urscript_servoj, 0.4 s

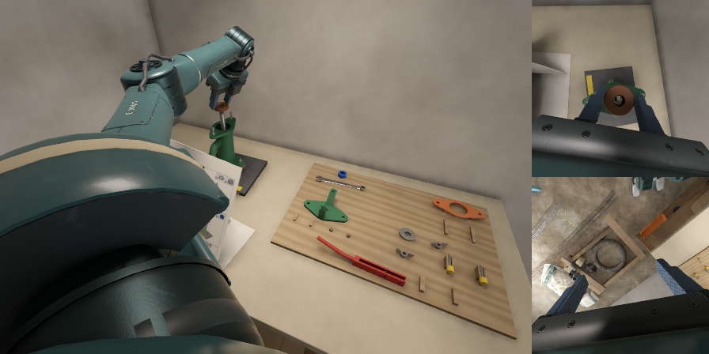R joints -4 119 19 109 122 -93 26, 357 -382 428, 0 0 -100, 0 100 0, 110. L joints 85 70 -81 42 -123 84 75, 409 774 278, -10 49 -87, 98 20 0, 47. Torso joints 481. Base. Head 54 40. Camera 79 69 618, 45 62 -64, 81 -58 0
servoj([-0.0735, 2.0748, 0.3382, 1.9001, 2.1269, -1.6237, 0.4499]) # right
rq_move(0) # right
servoj([1.4881, 1.2214, -1.4068, 0.7353, -2.1547, 1.4597, 1.3049]) # left
rq_move(146) # left
set_torso([0.481])
set_base([0.000, 0.000, 0.0000])
set_head([0.9489, 0.7002])

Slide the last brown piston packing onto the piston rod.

servoj([1.4605, 1.2215, -1.4080, 0.7354, -2.1424, 1.4372, 1.3173]) # left
rq_move(157) # left
set_head([0.9474, 0.6995])
